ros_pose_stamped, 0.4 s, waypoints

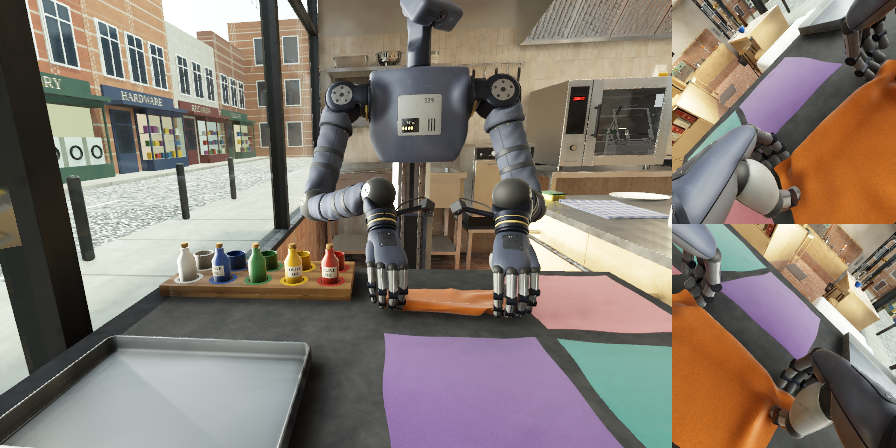R 552 -84 21, 2 1 -100, 99 15 2, 22, tips 15 28 124, 21 65 125, 4 66 125, -13 66 121, -28 68 109. L 558 112 18, 3 -1 -100, -97 23 -3, 36, tips 14 -21 124, 21 -72 126, 4 -72 125, -12 -73 122, -28 -74 109. Base. Camera 1192 -116 325, -97 -12 -23, -12 99 -2
right_pose: {position: {x: 0.5520, y: -0.0842, z: 0.0207}, orientation: {x: 0.651, y: 0.759, z: 0.009, w: 0.005}}
right_gripper: {position: 0.0221}
right_thumb: {thumb_x: 0.0148, thumb_y: 0.0283, thumb_z: 0.1240}
right_index: {index_x: 0.0211, index_y: 0.0653, index_z: 0.1253}
right_middle: {middle_x: 0.0039, middle_y: 0.0656, middle_z: 0.1253}
right_ring: {ring_x: -0.0127, ring_y: 0.0663, ring_z: 0.1212}
right_little: {little_x: -0.0275, little_y: 0.0675, little_z: 0.1091}
left_pose: {position: {x: 0.5579, y: 0.1123, z: 0.0185}, orientation: {x: -0.620, y: 0.785, z: -0.011, w: 0.009}}
left_gripper: {position: 0.0359}
left_thumb: {thumb_x: 0.0145, thumb_y: -0.0213, thumb_z: 0.1245}
left_index: {index_x: 0.0207, index_y: -0.0725, index_z: 0.1257}
left_middle: {middle_x: 0.0037, middle_y: -0.0719, middle_z: 0.1253}
left_ring: {ring_x: -0.0123, ring_y: -0.0725, ring_z: 0.1217}
left_little: {little_x: -0.0275, little_y: -0.0743, little_z: 0.1094}
base: {forward: 0.0000, left: 0.0000, turn_left: 0.000}

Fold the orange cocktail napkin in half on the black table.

right_pose: {position: {x: 0.5520, y: -0.0840, z: 0.0209}, orientation: {x: 0.651, y: 0.759, z: 0.009, w: 0.005}}
right_gripper: {position: 0.0225}
right_thumb: {thumb_x: 0.0149, thumb_y: 0.0280, thumb_z: 0.1240}
right_index: {index_x: 0.0211, index_y: 0.0656, index_z: 0.1255}
right_little: {little_x: -0.0275, little_y: 0.0677, little_z: 0.1091}
left_pose: {position: {x: 0.5957, y: 0.1135, z: 0.0184}, orientation: {x: -0.620, y: 0.785, z: -0.011, w: 0.009}}
left_gripper: {position: 0.0361}
left_thumb: {thumb_x: 0.0146, thumb_y: -0.0210, thumb_z: 0.1245}
left_middle: {middle_x: 0.0037, middle_y: -0.0720, middle_z: 0.1253}
left_ring: {ring_x: -0.0123, ring_y: -0.0726, ring_z: 0.1216}
left_little: {little_x: -0.0275, little_y: -0.0745, little_z: 0.1094}
